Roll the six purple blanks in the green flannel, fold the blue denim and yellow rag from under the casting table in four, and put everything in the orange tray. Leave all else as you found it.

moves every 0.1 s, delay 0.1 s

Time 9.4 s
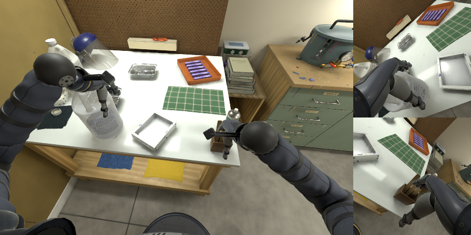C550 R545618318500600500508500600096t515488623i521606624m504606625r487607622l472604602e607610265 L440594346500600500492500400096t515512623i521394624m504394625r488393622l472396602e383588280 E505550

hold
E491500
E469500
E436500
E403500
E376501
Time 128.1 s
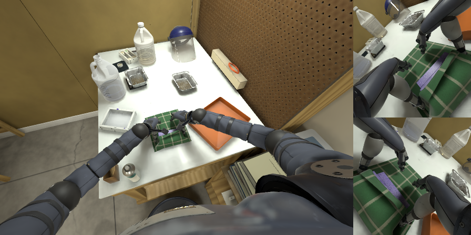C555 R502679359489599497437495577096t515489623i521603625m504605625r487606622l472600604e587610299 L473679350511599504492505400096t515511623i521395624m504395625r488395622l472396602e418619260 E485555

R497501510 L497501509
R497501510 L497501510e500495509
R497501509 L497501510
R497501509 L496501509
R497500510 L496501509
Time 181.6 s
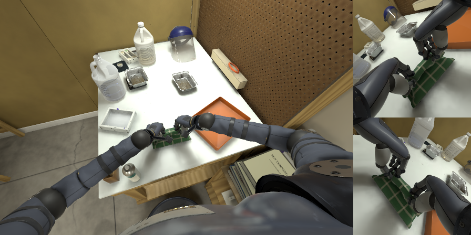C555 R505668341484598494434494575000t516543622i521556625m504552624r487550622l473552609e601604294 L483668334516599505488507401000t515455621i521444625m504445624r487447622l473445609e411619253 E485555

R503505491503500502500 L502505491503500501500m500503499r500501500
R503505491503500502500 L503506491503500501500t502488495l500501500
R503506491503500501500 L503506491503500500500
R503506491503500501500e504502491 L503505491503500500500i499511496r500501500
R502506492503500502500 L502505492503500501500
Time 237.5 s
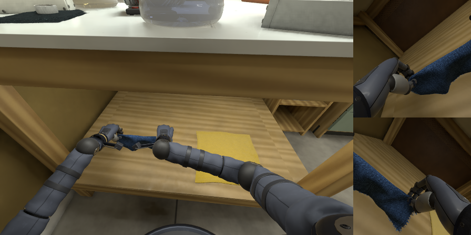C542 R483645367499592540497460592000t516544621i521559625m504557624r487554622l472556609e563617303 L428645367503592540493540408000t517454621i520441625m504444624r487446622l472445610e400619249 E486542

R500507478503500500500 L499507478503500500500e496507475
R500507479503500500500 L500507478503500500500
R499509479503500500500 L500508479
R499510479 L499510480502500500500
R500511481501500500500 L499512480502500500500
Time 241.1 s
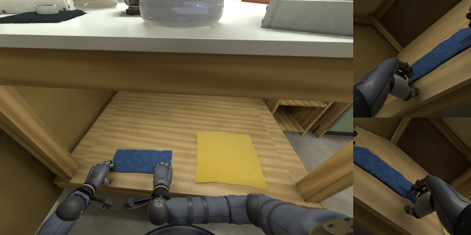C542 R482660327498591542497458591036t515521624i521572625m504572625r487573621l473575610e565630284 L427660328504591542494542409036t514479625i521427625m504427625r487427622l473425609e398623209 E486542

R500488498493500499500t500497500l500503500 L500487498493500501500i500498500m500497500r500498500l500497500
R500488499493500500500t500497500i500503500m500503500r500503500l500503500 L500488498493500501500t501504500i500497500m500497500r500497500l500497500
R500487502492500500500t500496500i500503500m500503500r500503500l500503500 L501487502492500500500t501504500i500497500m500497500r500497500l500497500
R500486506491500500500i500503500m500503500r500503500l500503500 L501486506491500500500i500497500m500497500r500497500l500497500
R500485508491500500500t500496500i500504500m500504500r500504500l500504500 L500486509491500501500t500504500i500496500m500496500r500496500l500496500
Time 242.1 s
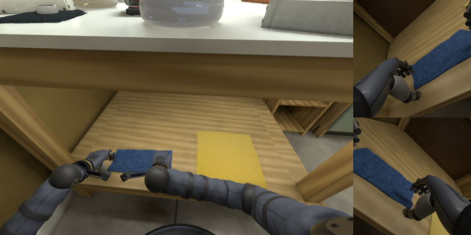C542 R482647330500599514496486599055t515511624i521582625m504582625r487582621l472585610e561626291 L427647331502599514494514401055t515488625i521418625m504418625r487418622l472415609e390617228 E486542

hold
hold
hold
B500500493
B500500482
B500500467
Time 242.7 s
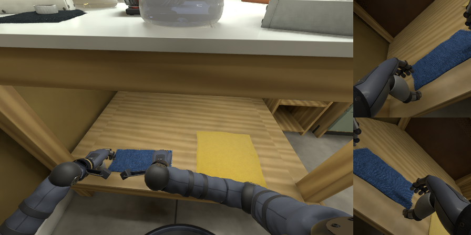C542 R482647330500599514496486599056t515511624i521582625m504582625r487582621l473585610e562626291 L427647331502599514494514401055t515488625i521418625m504418625r487418622l472415609e390617230 E486542

R501500500 L501500500 B500500455
B500500444
B500500436
L501500501 B500500430
R501500500 L501500501500501500500 B500500425
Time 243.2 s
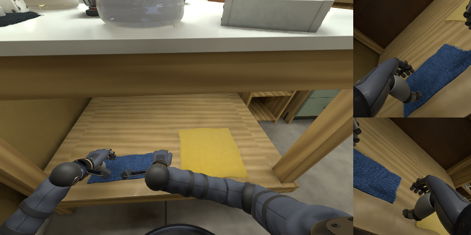C542 R483647330500599514496486599056t515511624i521582625m504582625r487582621l473585610e563626290 L427647331502599514494514401055t515488625i521418625m504418625r487418622l472415609e390617232 E486542

B500500423
B500500423
B500500426
B500500431
B500500439
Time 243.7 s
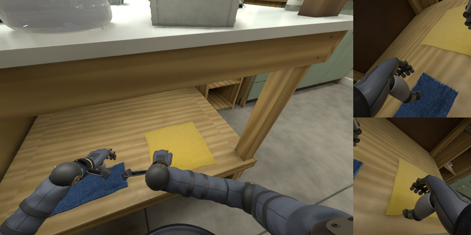C542 R483647330500599514496486599056t515511624i521582625m504582625r487582621l473585610e563626290 L427647331502599514493514401055t515488625i521418625m504418625r487418622l472415609e390617232 E486542

B500500448
R499499500 B500500459
L499500499 B500500471
B500500485
R499500500 L498500499500499500500
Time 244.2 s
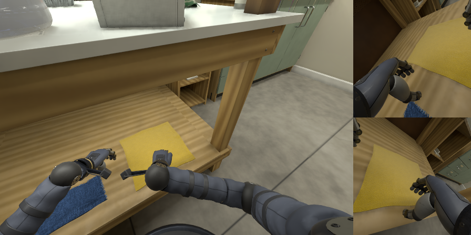C542 R483647330500599514496486599056t515511624i521582625m504582625r487582621l473585610e561626291 L427647331502599514493514401055t515488625i521418625m504418625r487418622l472415609e390616229 E486542

hold
hold
hold
R502500505500499500500 L502500502500498500500
R503500511499497500500 L504500505499497500500
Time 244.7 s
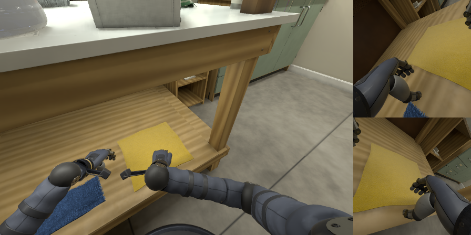C542 R483647331500599514496486599056t515511624i521582625m504582625r487582621l473585610e562626292 L427647331501599514495514401055t515488625i521418625m504418625r487418622l472415609e390617229 E486542

R505500518499495500500 L506500509499495500500
R507500523499494500500i500501500r500501500 L507500511498493500500t500501500r500499500
R509500527498493500500 L509501513498492500500
R509501530497492499500t500499500m500501500l500501500 L510502514498491500500i500499500m500499500
R509502531498492499500 L510502514498490500500
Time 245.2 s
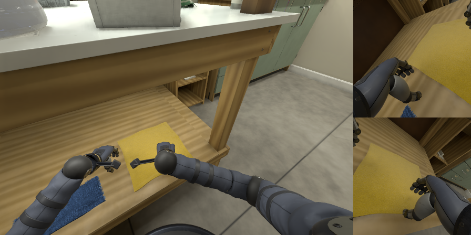C542 R486647343499599510484490598056t515511624i521583625m504582625r487583621l472585610e568621297 L431648337500599511507511401056t515489625i521418625m504418625r487417622l472415609e398621237 E486542

R508502531498492500500i500501500r500501500 L510502513498489500500t500501500l500499500
R508502531498491500500e512486513 L510502513498489499500
R508502531498491500500m500501500e511485513 L510504513497489499500i500499500m500499500r500499500l500499500
R508503531498491500500 L509504513497489500500
R508504531497491500500t500499500i500501500r500501500l500501500 L509504512498489500500t500501500l500499500
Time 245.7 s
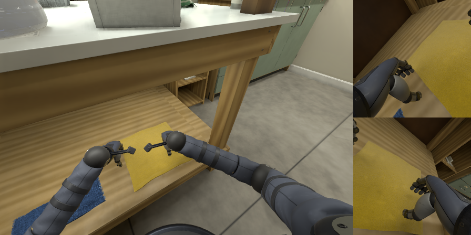C542 R490649360499600506468494594058t515510624i521583625m503583625r487584621l472586610e573615303 L436650344500600506527506404058t515490625i521417625m504417625r487416622l472414609e409625247 E486542

R507505530497491500500 L509505512498489500500
R506505530498491499500 L509506511497489500500i500499500m500499500r501499500
R506507530499492499500 L509507510498490500500
R506508529499493500500 L508508510498491500500
R506511528499495500500 L509512510499494500500
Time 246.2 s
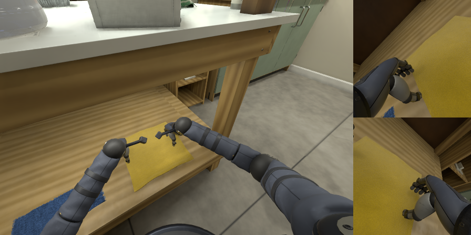C542 R494653376499600502453498588059t515510624i521584625m503584625r487585621l472587610e573609309 L441653350499600501545502411059t515490625i521416625m504416625r488416622l472413609e419626256 E486542

R505515526499496500500 L509514509500496500500e506497510
R503519519500497500500 L506517507500496500500e498495509
R502520512500498500500 L503518505499496500500e499497505
R501518506 L502516502
R499513502 L501512500
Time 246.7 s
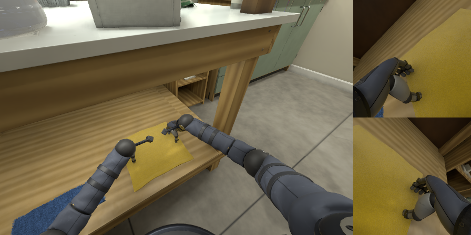C542 R495662385500600500449500586059t515510624i521584625m503584625r487585621l472587610e568608310 L444662353499600500551500414059t515490625i521416625m504416625r488415622l472413609e421625259 E486542

R500508499 L500507499
hold
L500500500
hold
R500500500
R500501500 L500501500
R500503500 L500503500
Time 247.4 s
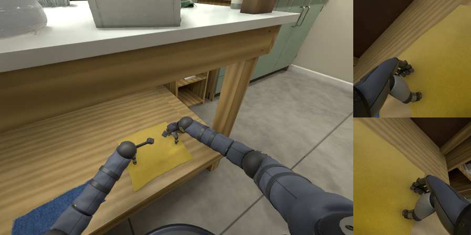C542 R495664385500600500449499586059t515510624i521584625m503584625r487585621l472587610e567609310 L444664353499600500551501414059t515490625i521416625m504416625r488415622l472413609e422625259 E486542

R500504500 L500505500
R500504500m501501500 L500505500
R500505500 L500506500
hold
Rt500501500
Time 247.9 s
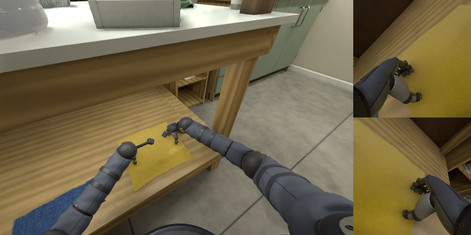C542 R495664385499600501449499586060t515509624i521584625m504583625r487585621l472587610e567609310 L444664354499600501551501414060t514491624i521416625m504416625r488415622l472413609e422625259 E486542

L500505499t501499500m500499501
hold
Rm500502501
hold
Rt500502500
Rt500501500m500501500r500497500l500497500 Lr500503500l500503500
R501505498t500508500i500496500m500498500r500494500l500493500 L500505498t501491500i500504500m500502500r500506500l500507500
Rt501516499i500492500m500496500 Lt501484499i500508500m500504500l500506500
R502504497t501522497i500489499m500494499 L501505497t502478497i500511499m500506499
R502505497t501520497i500489499m500492499r500496500l500497500 L501505497t502480497i500511499m500508499r500504500l500503500
R502505497i500490498m500492499r500493500l500494500 L501505497t501486497i500510498m500508499r500507500l500506500
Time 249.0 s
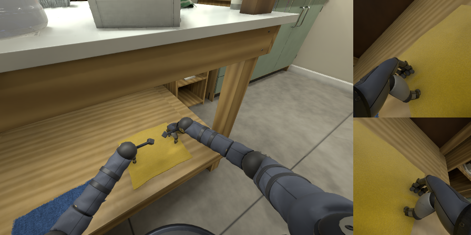C542 R495664385499600501449499586037t516525623i521576625m504579625r487579621l472580610e568609310 L444664353499600501551501414038t515475623i521424625m504421625r488421622l472420609e422626258 E486542

R502504498t500504499i500494499m500494500r500493500 L501505497t500495499i500507499m500506500r500507500l500507500
R503504497t500497501i500498500m500497500r500496500 L501505496499500499500t499503501i500502500m500502500r500504500l500503500
Rt499491502i500503501m500500501r501500500l500501500 Lt499509502i500498501m500500501r499500500
R502505497t499488503i500504502m500502502r500503500l500502500 L501505497t499513503i500496501m500498501r500497500l500497500
R502505497t499491502i500502501m500500501r500501500l500501500 L502506496t499509502i500498501m500501501r500499500l500499500
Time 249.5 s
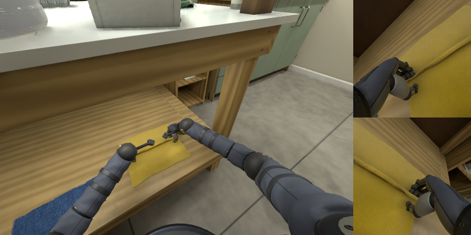C542 R496665384499600501449498586028t515528623i521571624m504573624r488572621l472575610e569610309 L444665352500600501551501414028t515471622i521429624m504427624r488427622l472425609e422626258 E486542

R502506497t500492502 L502506496t500507502m500501501
R502506497t500498501i500498500m500497500r500497500l500497500 L502507496t500500501m500500501r500505500l500505500
R503506497t501505500i500496500m500499500r500494500l500494500 L502507496t501492499i500504500m500501500
R503506497t501513497i500492498m500497499 L502507496t502484496i500509498m500503499r500504500
R503506497t502519495i500489498m500495499r500495500l500495500 L502506496t502482495i500511498m500505499r500502500l500503500
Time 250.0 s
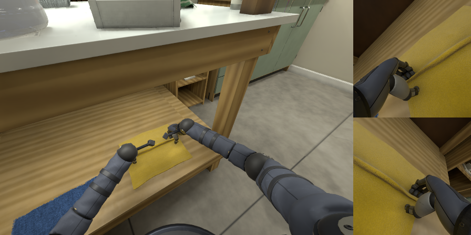C542 R496664383499600501449499586030t515525624i521570625m504572625r487570621l472572610e570610309 L445664351500600501551501414029t515472623i521428625m504427625r488430622l472428609e422626257 E486542

R502505497t502517495 L501506496i500509498m500505499r500502500
R502504497t501511497i499493499m500496500r500497500l500497500 Li500506499m500504500r500503500l500503500
R502505497t500506499i499494499m500497500r500497500l500497500 L501505497t500496499i500505499m500503500r500504500l500503500
R502505497m500497500r500497500l500497500 L501505496m500503501l500503500
R502505497t500505499i500494499m500497500r500497500l500497500 L501506496t500496499i500505499r500502500l500503500
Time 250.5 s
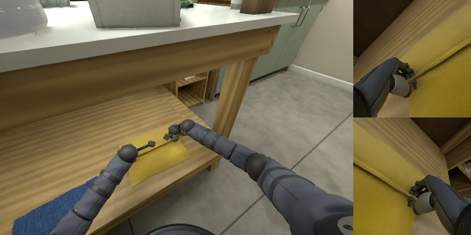C542 R497665382499600501449498586005t516543620i520562624m504565623r487565621l472567610e571610308 L446665350500600501551501414007t517457619i521437623m504434623r488435622l472432609e422627256 E486542

R503505497i500493498m500497500r500497500l500497499 L501506496t500496499i500505499m500502500r500502500
R503506497t500506498m500497500r500497500l500497500 L502506496t500495499i500506499m500502500r500502500l500502500
R503506497i500492498m500497500r500497500l500497500 L502506496l500502500
R502506497t500506498 L502506496m500502500r500502500
R502507497 L502506495t500494498i500507498m500503500l500502500
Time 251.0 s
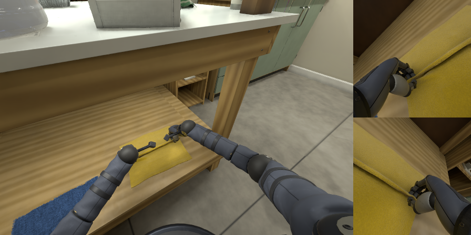C542 R497665381499600501449498586003t517544620i521561624m504562624r487560621l472562610e572611308 L446665350500600501551501414004t517456620i521438624m504436624r488437622l472435609e422627256 E486542

R503507496t500507498i500491498m500498500r500499500l501499500 Lr500502500
Rr500499500 L501507496i499508498
R503506496t500508497l500499500 L501507496l500501500
Ri499490497m500497499r500498500l500498500 Lt500494498
L501506497m500502500r500501500l500501500
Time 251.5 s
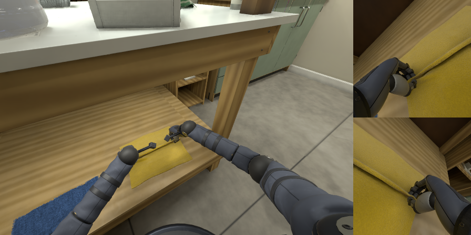C542 R498665380499600502449498586002t517544621i521561625m504561624r487559621l472561609e573611307 L447665349500600502551501414003t517456620i521438624m504437624r488439622l472437609e422627255 E486542

Rt500509497 Li500508498
Lt500493498l500501500
Li500509498m500503500
Ri500489497r500499500l500499500 Lr500501500l500501500
Rm500497500 Lt500492497m500503499l500501500
Rm500497499 Li500510497m500503499r500502500l500501500
R501506499t500510496r500499500 Ll500501500
R501503499i499489496m500497499l500499500 L500503498
R501499499 L500499499
R501492500 L500492500m500503499
